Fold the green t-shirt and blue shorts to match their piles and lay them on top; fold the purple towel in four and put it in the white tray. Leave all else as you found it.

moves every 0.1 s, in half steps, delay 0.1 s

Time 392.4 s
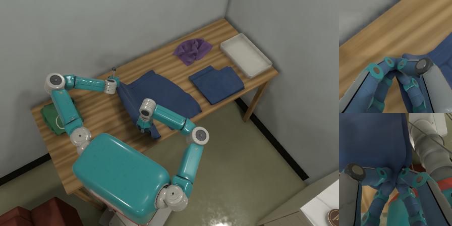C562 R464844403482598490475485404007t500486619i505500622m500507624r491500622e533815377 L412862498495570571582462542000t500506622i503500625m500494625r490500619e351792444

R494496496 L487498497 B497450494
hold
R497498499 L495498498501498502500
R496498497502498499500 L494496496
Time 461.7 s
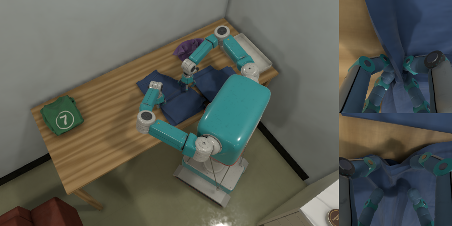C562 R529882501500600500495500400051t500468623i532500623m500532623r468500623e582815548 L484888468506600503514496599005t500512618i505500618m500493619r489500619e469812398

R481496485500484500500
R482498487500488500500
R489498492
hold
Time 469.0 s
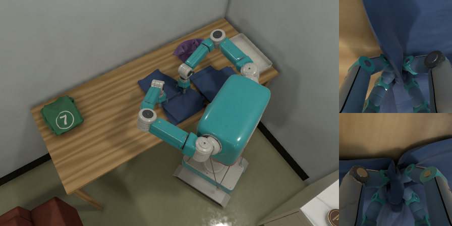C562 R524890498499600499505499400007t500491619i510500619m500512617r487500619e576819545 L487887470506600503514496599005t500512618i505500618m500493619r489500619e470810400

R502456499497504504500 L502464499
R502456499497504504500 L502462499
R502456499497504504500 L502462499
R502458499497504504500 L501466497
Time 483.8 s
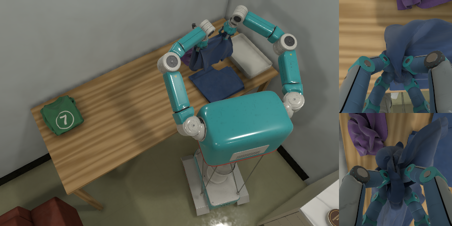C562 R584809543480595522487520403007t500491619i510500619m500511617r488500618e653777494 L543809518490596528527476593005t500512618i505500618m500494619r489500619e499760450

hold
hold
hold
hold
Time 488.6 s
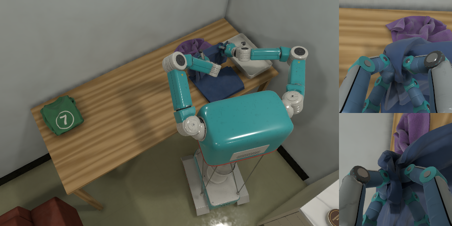C562 R586839543456554572470567432007t500491619i510500619m500511617r488500619e680802493 L544838518466554577541435564005t500512618i505500618m500494619r489500619e506767456

R520528482 L505530476e515516510
R523518476 L509520471e517506506
R528512471 L514512463
R530508467 L517508458
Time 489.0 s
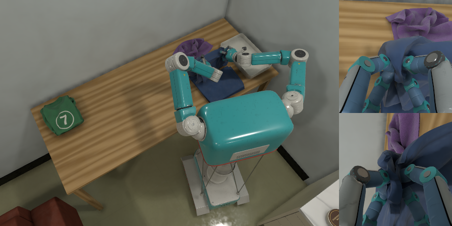C562 R589844538456554572470567432007t500491619i510500619m500511617r488500619e682806492 L546844513466554577541435564005t500512618i505500618m500494619r489500619e509770458

R530504465 L517506456
R530506463 L517508456
R530508465 L517512458
R528514469 L517516460
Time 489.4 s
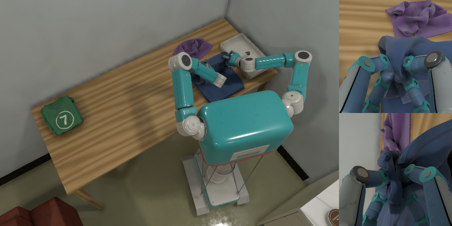C562 R594846530456554572470567432007t500491619i510500619m500511617r488500619e687807490 L551846505466554577541435564005t500512618i505500618m500494619r489500619e513771459

R525518473 L514520463
R523518476i466500467 L510520467
R523518478 L509520471
R520516482 L507518475
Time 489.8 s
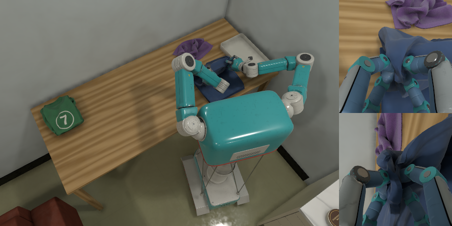C562 R597850524457554572470567432007t500491619i510500619m500511617r488500619e691809488 L555850498466554577541435564005t500512618i505500618m500494619r489500619e517774460

R516514486 L505516478e516510504
R513512491 L500512484e514506502
R511508495 L499508488
R510504499 L497504490
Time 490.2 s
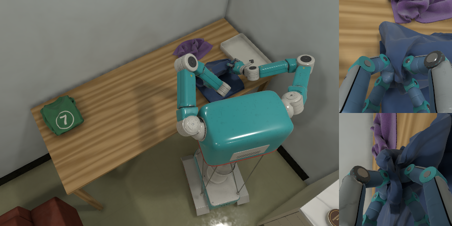C562 R599853520457554572470567432007t500491619i510500619m500511617r488500619e693812487 L557853495465553577541435564005t500512618i505500618m500494619r489500619e521776461

R508500501
hold
hold
hold
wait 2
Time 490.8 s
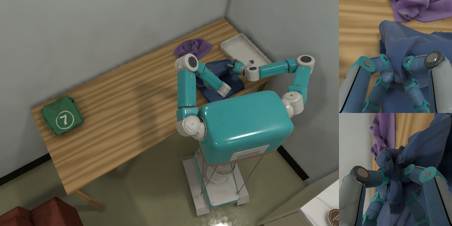C562 R599854520457554572470567432007t500491619i510500619m500511617r488500619e693812487 L557853495465554577541435564005t500512618i505500618m500494619r489500619e521776461

E500505
E498526
E496554
E494576
E494578
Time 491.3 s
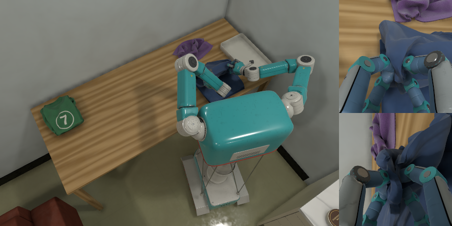C562 R599854520457554572470567432007t500491619i510500619m500511617r488500619e693812487 L557853495465554577541435564005t500512618i505500618m500494619r489500619e521776461

E496557
hold
hold
hold
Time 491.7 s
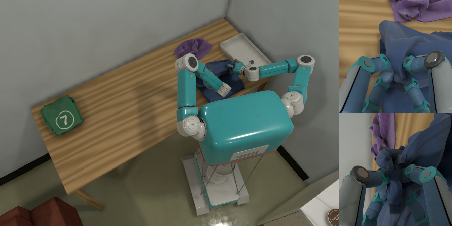C562 R599854520457554572470567432007t500491619i510500619m500511617r488500619e693812487 L557853495465554577541435564005t500512618i505500618m500494619r489500619e521776461

hold
hold
hold
R510500501 L497502492
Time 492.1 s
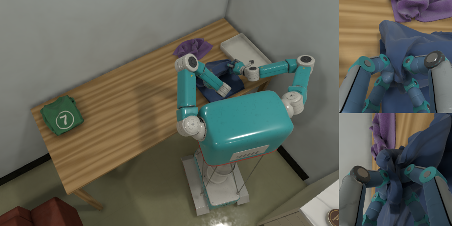C562 R599854520457554572470567432007t500491619i510500619m500511617r488500619e693812487 L557853495465554577541435564005t500512618i505500618m500494619r489500619e521776461

R512504497 L499506488
R515508491 L504510482
R517510487 L504512478
R520514484 L506516474
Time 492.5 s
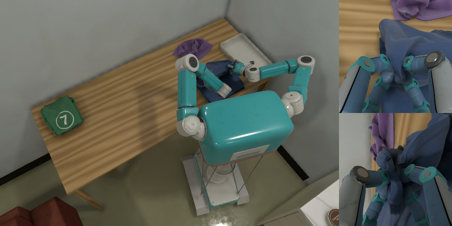C562 R600855519457554572470567432007t500491619i510500619m500511617r488500619e694813486 L558854494466554577541435564005t500512618i505500618m500494619r489500619e522777462

R522518480 L509520471
R524522478 L511522469
R524524476 L511524469
R524522478e513514487 L509526469
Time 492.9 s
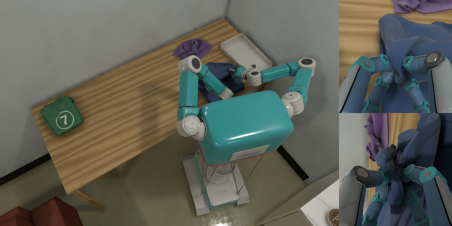C562 R603859514456554572470567432007t500491619i510500619m500511617r488500619e697816484 L561858489466553577541435564005t500512618i505500618m500494619r489500619e526781462

R524522478e513512487 L509526469
R522524478e513514487 L509526469498500500500
R522526478498504498500 L509526469498500498500
R522526480496504498500 L509526469496500498500
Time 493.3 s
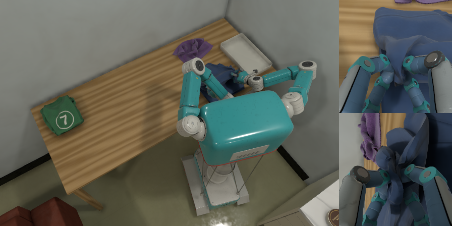C562 R607864509456554572471567432007t500491619i510500619m500511617r488500619e699819482 L564864484466554577541434564005t500512618i505500618m500494619r489500619e531787463

R522528480496502496500 L509528471496500498500
R524528480496502496500 L507530470496500498500e506536503
R522526480 L507528470496500498500e502542502
R522526480496502496500 L507526470494500497500e506530501
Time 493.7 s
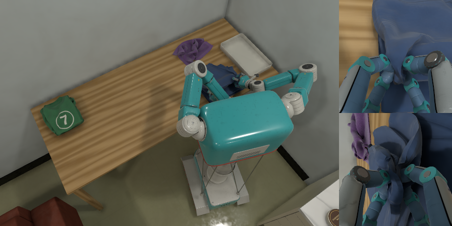C562 R610870504458557570472565430007t500491619i510500619m500511617r488500619e701822480 L567870479468556577539434564005t500512618i505500618m500494619r489500619e534793463

R522524482494502495500m500470474 L507524470494500495500e508526499
R522520484 L506522474e504526500
R519518488496502496500 L504518478496500498500e498532500
R517512491 L502514482496500498500
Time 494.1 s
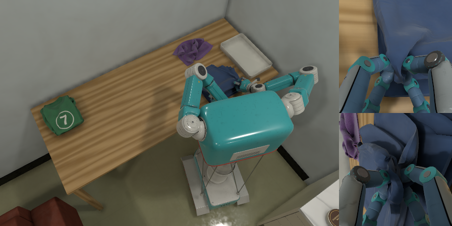C562 R612875499458560568473564428007t500491619i510500619m500511617r488500619e703825477 L569875474471559575538435566005t500512618i505500618m500494619r489500619e535799463

R512508495498504498500 L497508486496500500500
L497504488
R510500501500502498500
R510500503
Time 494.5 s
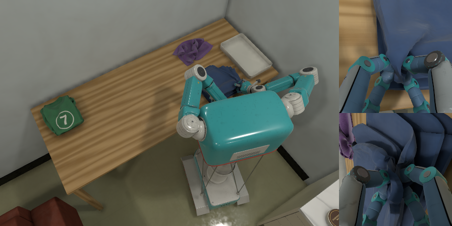C562 R614877497459562567473562427007t500491619i510500619m500511617r488500619e703825477 L570877472472561575537435566005t500512618i505500618m500494619r489500619e535802463

hold
L495502493498498500500
R510502503496504496500 L495504493494500497500e494496501
R510506501491504493500 L495506492490500495500e494488501
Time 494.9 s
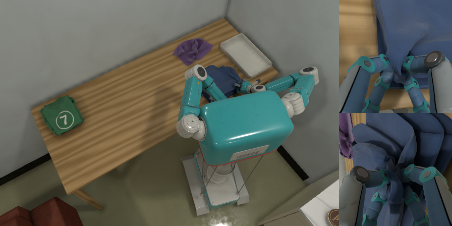C562 R614877497459562567473562426007t500491619i510500619m500511617r488500619e703825477 L571877472473561574537435567005t500512618i505500618m500494619r489500619e535802463

R510508501489502491500 L493508489486500495500e492484501
R512508501491502491500 L493510489486500495500e490488501
R512506503495502493500 Le496494500
hold
